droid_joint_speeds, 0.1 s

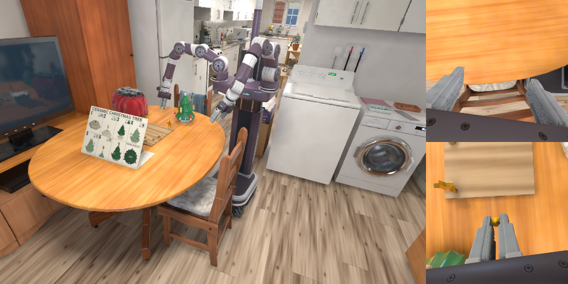R joints 76 61 14 85 59 33 36, 265 -577 134, 45 10 -88, 22 -97 0, 12. L joints -8 25 41 75 41 42 57, 486 32 285, 2 -44 -90, -99 14 -9, 94. Torso joints 833. Base. Camera 1571 571 822, -77 -40 -50, -49 87 6

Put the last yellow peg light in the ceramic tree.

[0.50, -0.17, 0.05, 0.19, -0.58, 0.10, -0.33, 1.00, 0.00, 0.01, 0.00, -0.01, 0.00, 0.00, 0.00, 0.00, 0.000, 0.000, 0.000, 0.00]
